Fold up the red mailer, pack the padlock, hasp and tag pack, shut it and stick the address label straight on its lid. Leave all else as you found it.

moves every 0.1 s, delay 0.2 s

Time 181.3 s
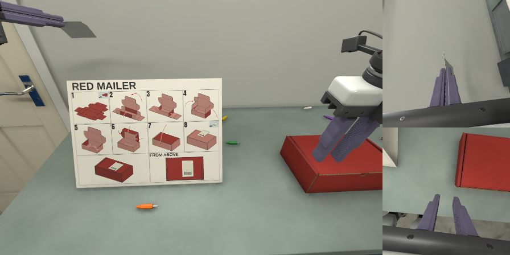C536 R572570317500599511600500499030e623514256 L416513386549525583506595468000e373533266 E500536

R518500498 L550499489498496500500e504488503
R518500498 L550500488498496500500
R518500497 L550499487498496499500
R518500498499500500500 L550500488498496499500
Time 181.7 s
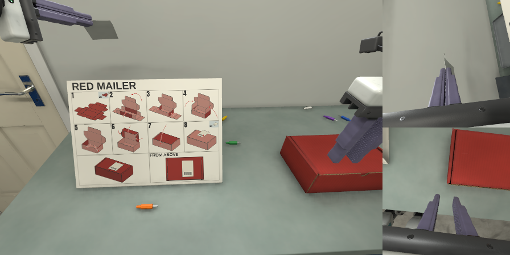C536 R580570316500600510600500500030e626517252 L438512381544527586508594466000e374529266 E500536

R518500498 L550499489498496499500
R518501498 L550500489498495499500
R518500498 L550499488498495499500e525482521
R518500497499500499500 L550500488498496500500
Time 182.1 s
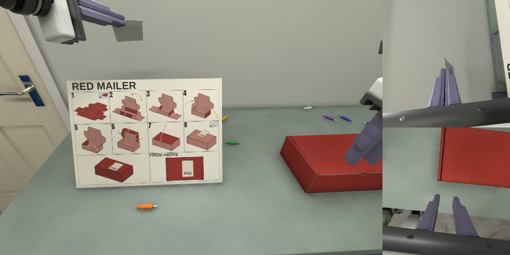C536 R588570315499600509600501500030e629520248 L460512376538529588511593464000e380524272 E500536

R518500497 L549499488499496500500
R518501498 L549500488498495499500
R518500498499500500500 L550500488498495499500
R518500498 L550500488499496500500
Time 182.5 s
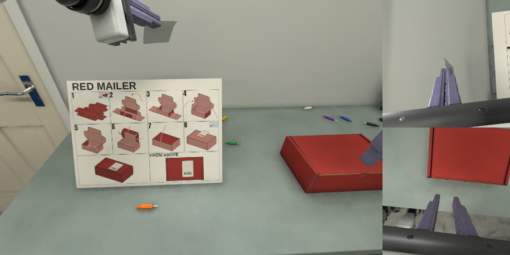C536 R596570314500600508600500500030e631523245 L482512370532531589515592463000e393517282 E500536

R517500498 L546500488499496500500e543483513
R510500498 L528499493e527487506
R503500499 L509499497
hold
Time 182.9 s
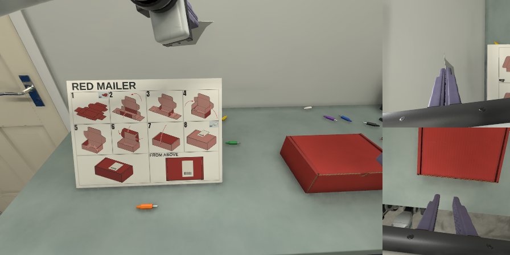C536 R604570313500600507600500500030e632525242 L503511365527533591517591462000e411510290 E500536

hold
hold
hold
B500500497
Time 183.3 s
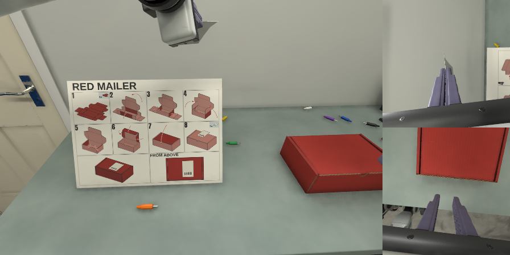C536 R604570313500600507600500500030e632525242 L503512365527533591518591462000e414509290 E500536

B500500487
B500500473
L502500500 B500500460
R502500499 L502500500 B500500448
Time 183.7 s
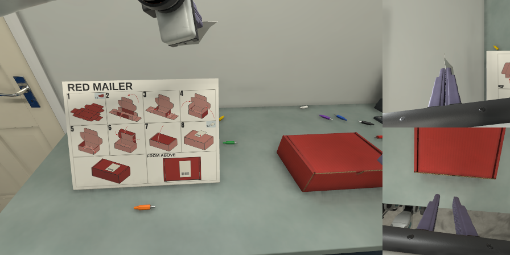C536 R604570313500600507600500500030e632525243 L503512365527533591518591462000e413509289 E500536

R501500499500501500500 L501500500 B500500439
B500500432
R501500500 L501500499 B500500429
B500500428
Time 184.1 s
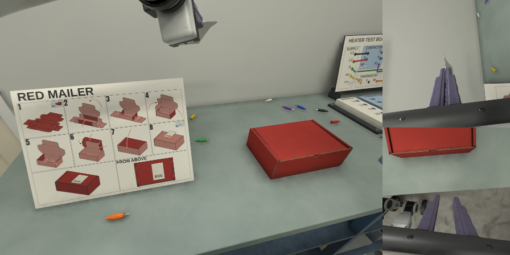C536 R604570312500600507600500499030e631526245 L503512365527533591518591462000e412509288 E500536

B500500430
B500500434
B500500442
R499500500 B500500452
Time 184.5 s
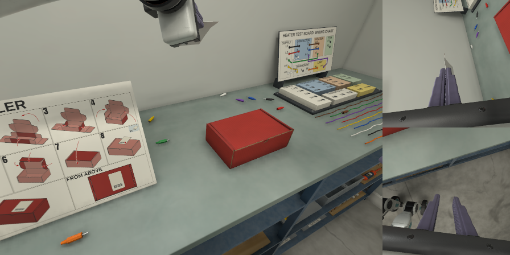C536 R604570312500600507600500499030e631526245 L503512364527533591518591462000e412509288 E500536

B500500464
L499500501 B500500478
R499500501 L498500501 B500500491
hold
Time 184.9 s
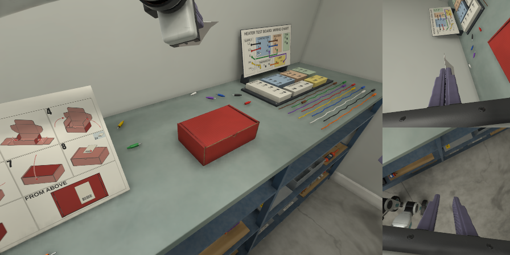C536 R604570312500600507600500499030e632526243 L503512365526533591518591462000e413509289 E500536

R499500501
hold
R500500500
hold
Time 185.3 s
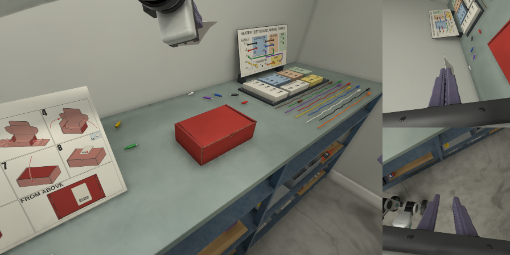C536 R604570313500600507600500499030e632525242 L503512365527533591518591462000e414509290 E500536

hold
L511519505502498501500
L523538510503496502500
L529546512504496502500
L527545511504496502500
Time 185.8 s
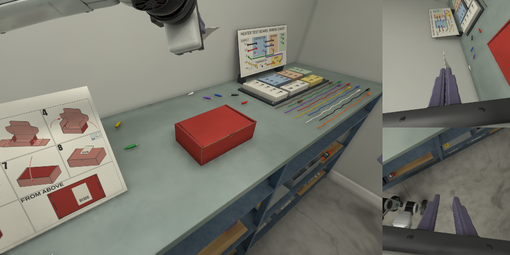C536 R604570313500600507600500499030e632525242 L506517366525531592517592464000e416510291 E500536

L526544510504495502500e535518512
L526544511504495502500e537517509
L527544511504496502500
L525544511503496502500
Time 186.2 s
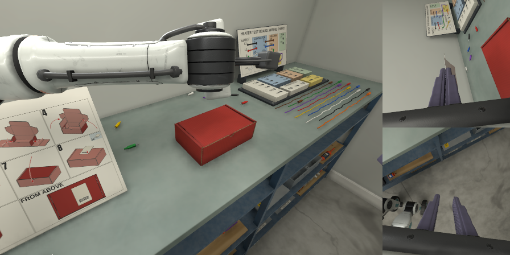C536 R604570313500600507600500499030e632525242 L518537371517526595517594471000e430518297 E500536

L520544509503497502500
L515544507503498502500
L507544506502499501500e517524501
L502541504502499501500e509521500
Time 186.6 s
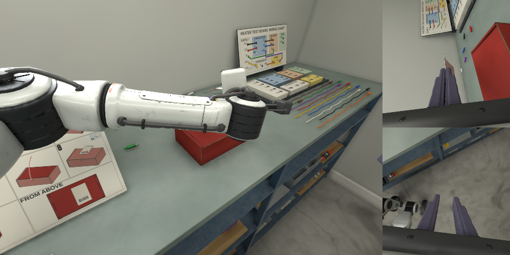C536 R604570313500600507600500499030e632525242 L528557376511522597515596477000e446529300 E500536

L499525501501500500500
hold
L499500500
hold
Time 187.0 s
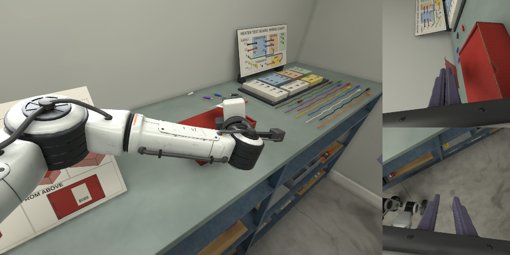C536 R604570313500600507600500499030e632525242 L529571377509520598515597479000e451538300 E500536

hold
hold
hold
hold
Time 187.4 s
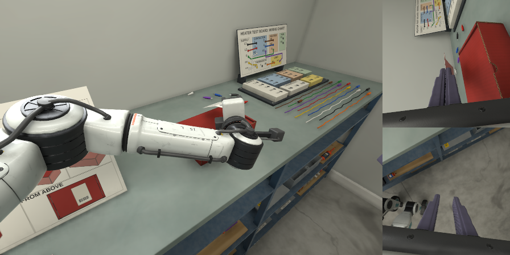C536 R604570313500600507600500499030e632525242 L529571377510520598515597479000e451538300 E500536

hold
L499512499
L499523498
L500524498
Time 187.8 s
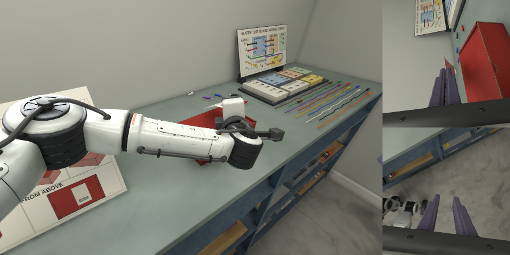C536 R604570313500600507600500499030e632525242 L529571377510520598515597479000e451538300 E500536

L500518498
L501513498
L502510498
L502510497
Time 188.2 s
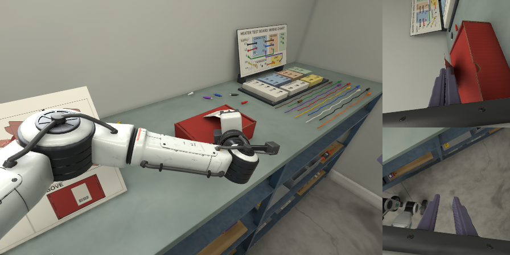C536 R604570313500600507600500499030e632525242 L529580376510520598515597479000e452544300 E500536

L502510497e505501499
L502513497e507504499
L502513497500500500512
L501508498
